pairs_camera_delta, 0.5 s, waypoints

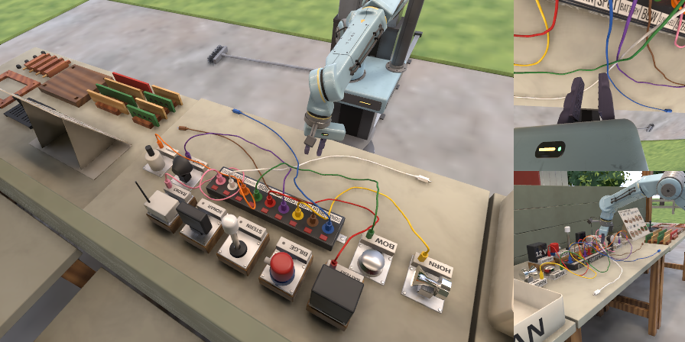R 148 -60 831, -11 76 64, -99 -14 1, 23. Camera 768, -9 -63 -77

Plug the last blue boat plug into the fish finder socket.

position x=-109 y=-102 z=+131 rotation rx=+19.1 ry=-22.9 rz=-20.6
